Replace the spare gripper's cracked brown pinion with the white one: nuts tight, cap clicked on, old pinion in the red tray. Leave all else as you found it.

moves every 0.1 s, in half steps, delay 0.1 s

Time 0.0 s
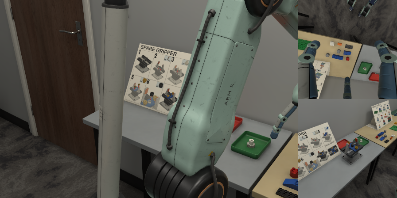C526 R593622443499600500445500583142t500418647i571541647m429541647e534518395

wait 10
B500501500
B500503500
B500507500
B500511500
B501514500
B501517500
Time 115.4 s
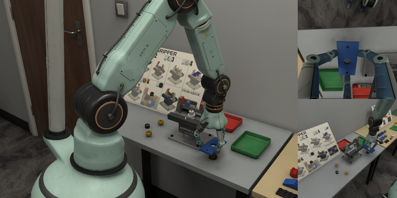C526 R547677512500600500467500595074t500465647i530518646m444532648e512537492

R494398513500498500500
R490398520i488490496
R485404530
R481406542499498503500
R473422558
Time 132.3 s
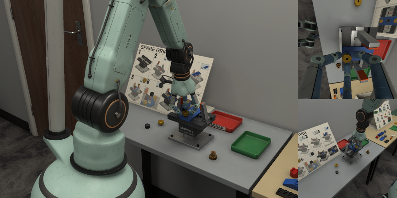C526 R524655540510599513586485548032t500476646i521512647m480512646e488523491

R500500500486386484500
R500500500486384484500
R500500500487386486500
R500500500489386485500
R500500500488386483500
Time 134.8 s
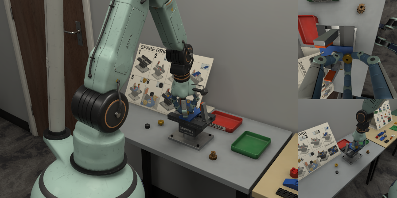C526 R525657540511599513408515463025t500479647i518510647m483511647e489524491

R501500502511614515500t500515493i481490489m517488489
R501500502513614514500
R500500500513616514500
R500500500514614516500
R501500502514616516500m517488489
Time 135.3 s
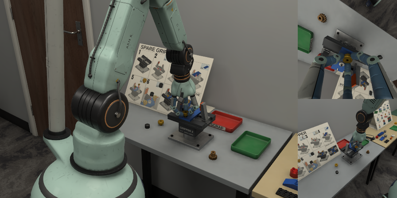C526 R525657540511599512431498573021t500482645i516509646m484510646e489524492

R501498502513614514500
R499498503513614514500
R501500502514614516500
R501500502514614516500
R501498502513616514500
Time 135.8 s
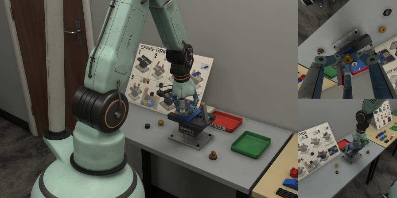C526 R525657540510599512533485593020t500483645i516509646m485510646e489524492

R501498502513614514500
R501500502515616514500
R501500502515614514500
R501500502513616514500
R501500502513614514500
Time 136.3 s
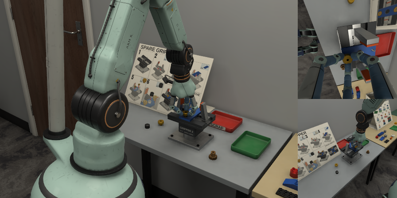C526 R524657540510599512599488511020t500482645i517509646m485510646e489524492

R501500502513614514500
R500498500515614514500t500512495i480491489m515487491
R501498502515616514500
R501500502513618514500
R501500502513614514500
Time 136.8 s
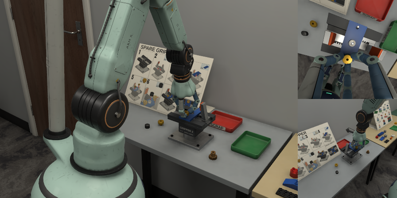C526 R525657540510599513556505417020t500481646i516508646m485509645e489524492

R501500502513616514500
R501500502513608514500
R501500502510566509500t500514493i482492490m516490491
R501500502503522503500
hold
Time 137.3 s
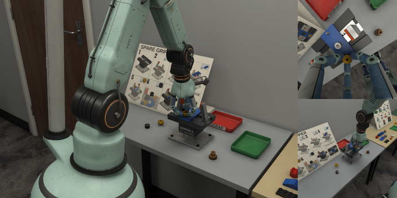C526 R525657540510599513466515407020t500481646i516508646m484509645e489524492

hold
R501498502499488496500t500511495i486494493m512492494
R501498502498472494500t500504498i495498498m504497498
R501494502495436491500t500499500i501500500m500501500
R501492502489402487500t500497500i503500500m498502500
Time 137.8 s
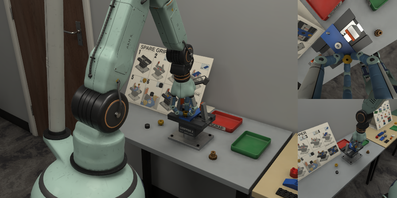C526 R525657540510599512473515405021t500481646i516510646m484509645e489524492

R500494500488386483500t500496500i503500500m498502500
R500496500489384485500
R500498500487384486500
R500500500486384484500
R500500500489386485500t500499500i501501500
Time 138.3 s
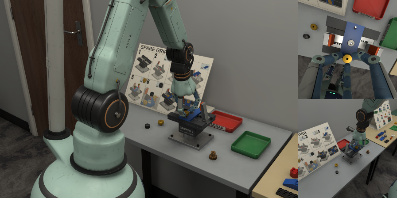C526 R525655540510599513568502427029t500477646i519510646m481511646e488523491

R500500500489386485500i502501500m499500500
R500500500486384484500
R500500500486386484500i501501500m499501501
R500500500487384486500m499501501
R499500498487384486500
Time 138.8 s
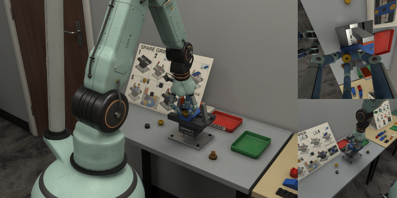C526 R525656541511599513595486527031t500476646i521511646m480511646e488523491

R500500500487384486500
R500500500489384485500
R500500500489386485500
R500500500486386484500
R500500500486386484500
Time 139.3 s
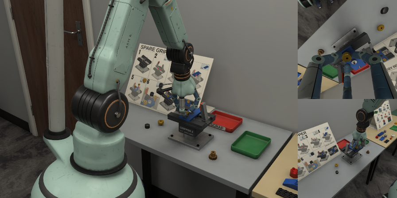C526 R525656540510599513516485598032t500476646i521512646m479512647e488523491

R500500500489386485500
R500500500489386485500
R500500500486386484500
R500500500486382484500
R500500500487384486500
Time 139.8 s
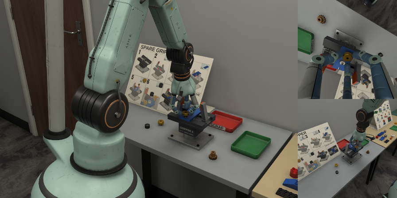C526 R525656540510599513420501560032t500476646i521512646m479512647e488523491

R500502500489384485500
R500504500488384483500
R500506500488386483500
R500508500489392485500
R500506500493434492500
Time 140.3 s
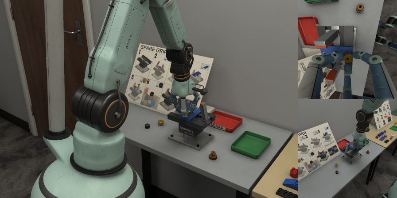C526 R525656541511599513412515456032t500476646i521512646m479512647e489524491

R500502500497476497500
hold
hold
R499500498500504500500t500505500i496498500m504497500
R499500498501506502500
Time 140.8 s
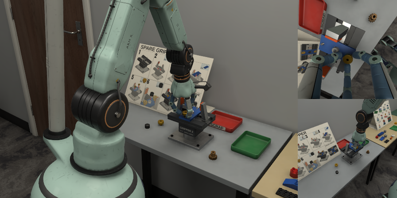C526 R525657541510599513429516431032t500476646i521512646m479512647e489524492

R498500501503514501500t500505500i496498500m505497500
R500500500503528503500t500501500i496498500m505498500
R500500500507562508500t500503498i496498498m504498498
R500502500511596513500t500509496i489494494m510493494
R500500500511612515500t500515493i482491490m517489489
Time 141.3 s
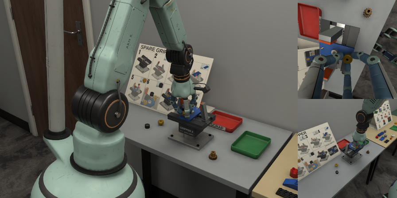C526 R525657540511599513418516446024t500479647i518510647m483510647e489524492

R500500500512614517500t500516493i481491490m518488489
R500500500514616516500t500515493
R500498500513616514500
R498498501513614514500t500513494
R498500501514614516500m519488488
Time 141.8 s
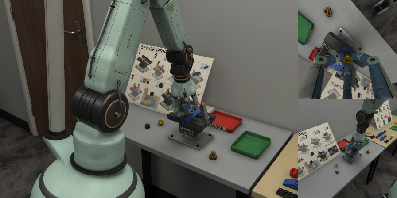C526 R525657540511599513417502556021t500482646i516510646m483509647e489524492

R498500501514616516500
R498498501514614516500
R499498503514614516500
R501498502514616516500
R501498502513616514500
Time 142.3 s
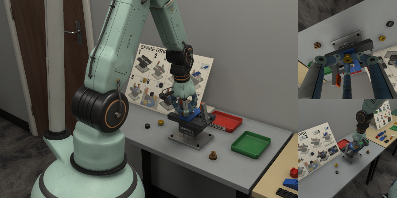C526 R525657540510599513510486599021t500482645i516510646m483509647e489524492

R501500502513616514500
R500500500514616516500
R500500500514616516500
R501500502513616514500t500512495i482489489m519489489
R501500502513618514500
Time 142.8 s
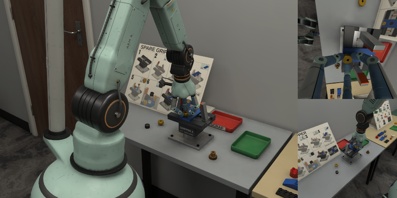C526 R524657540510599512593487534021t500482645i516510647m484509646e489524492

R500500500513614514500
R500500500515616514500
R500500500513616514500
R501500502513616514500m516489490
R501500502513616514500
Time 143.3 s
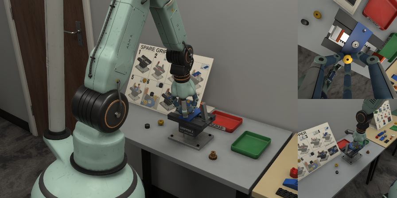C526 R524657540510599512573501432021t500482646i517509647m485509645e489524492

R501498502513614514500
R501500502513616514500i480492488m515489491
R501500502513606513500
R500498500509568508500
Rt500514493i482492490
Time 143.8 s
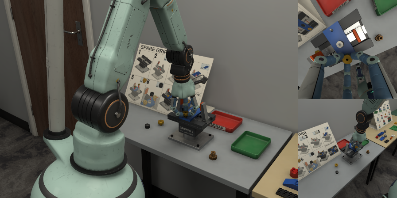C526 R524657540510599513476515404020t500481646i516509646m484508645e489524492

hold
R499498503500500500500
hold
hold
R500498500499488498500t500511495i487493493m513493494
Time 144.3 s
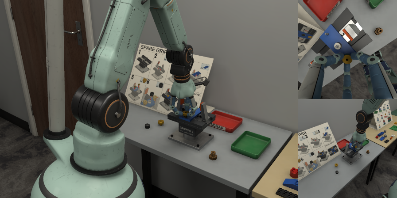C526 R524657540510599513465515408021t500481646i516509645m484508645e489524492

R500496500498472494500t500504498i495498498m504498498
R498494501495436491500t500499500i501500500m499501500
R498492501489402487500t500497500i503501500m498502500
R500492500486386484500t500496500i503500500m498502500
R500494500486384484500
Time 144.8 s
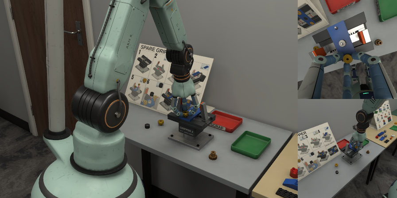C526 R524656540510599513510512401025t500479647i518511646m482509646e489524491

R500498500489384485500i501500500
R500500500489386485500t500499500i501501500m499501500
R500500500487384486500
R500500500487382486500t500499500i501501500m499502500
R500502500487384486500m499502501
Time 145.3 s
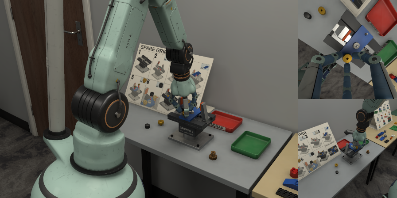C526 R524656540510599513593495464030t500476647i520511646m480510646e488523491

R500502500488384483500i501501501
R500500500488386483500m499501501
R500498500487384486500
R500500500487384486500
R500500500489386485500
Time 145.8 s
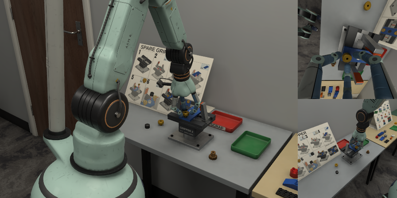C526 R524656540510599513572484567033t500476647i521513647m479512647e488523491

R500500500488386483500
R500500500486386484500
R500500500486384484500
R500500500486382484500
R500500500487386486500
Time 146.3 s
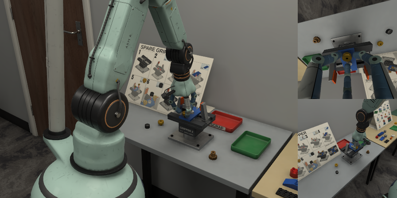C526 R524656540510599513483489598033t500476647i521513647m479512647e488523491

R500500500487386486500
R500500500489386485500
R500500500488384483500
R500502500488384483500
R500504500486382484500
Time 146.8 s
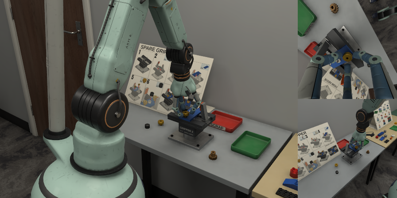C526 R524656540510599513402508519033t500476647i521513647m479512647e488523491

R500506500487386486500
R500508500489394487500
R500506500492432490500
hold
R500500500500496500500
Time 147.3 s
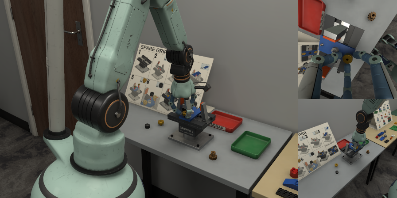C526 R524657540510599513429516431033t500476647i521513647m479512647e489524492

hold
hold
R500500500500504500500t500505500i495497500m504497500
R502500499500506500500
R502500499503514501500t500505500i495497500m505497500
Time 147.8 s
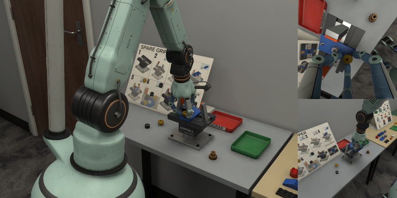C526 R524657540510599513430516431031t500476647i520512647m480512647e489524492

R500500500504528505500t500505500i495497500m505497500
R500500500507562508500t500503499i495497498m504497498
R500500500511598513500t500508496i487493493m511493494
R500500500511612515500t500514493i481490488m517489489
R500500500511614515500t500515493i480489488m519489489
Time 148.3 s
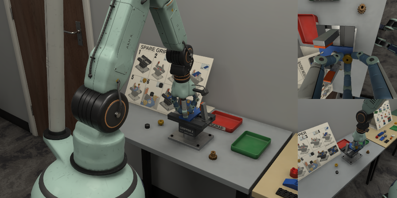C526 R525657540510599513405514471023t500480647i517509647m483510647e489524492

R500498500513616514500t500514493i481490489
R500498500514616516500
R500498500514614516500m519489488
R501498502514616516500
R499498503513616514500
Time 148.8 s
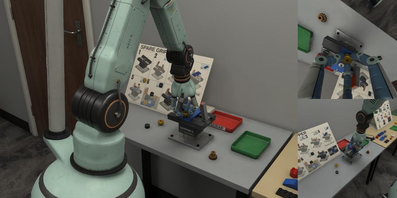C526 R525658540510599513430498571021t500483645i516510646m483510647e489524492

R501498502513614514500
R501498502514614516500
R501498502514616516500
R501498502513618514500
R501498502513614514500
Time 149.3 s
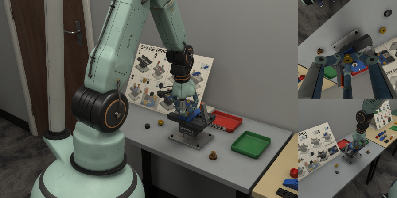C526 R525658540510599512532485593021t500483645i516510647m484510647e489524492

R501498502515614514500t500511495i479490488m518487488
R501498502515614514500
R501498502513614514500
R502500499514618516500
R500500500513616514500
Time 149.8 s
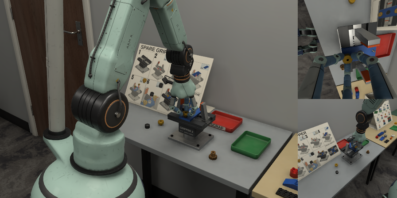C526 R524657540510599512598488513020t500482645i516509647m484509646e489524492

R500500500513614514500m517489490
R500500500513614514500
R500500500513616514500
R500500500513616514500
R500500500513614514500
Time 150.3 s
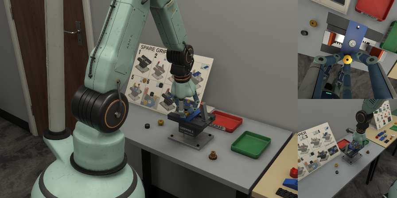C526 R525658540510599512556505418020t500481646i516509647m484509645e489524492

R500500500513616514500
R500500500513610513500
R501500502509568508500t500514493i481492489m517491491
R501498502503524503500
hold
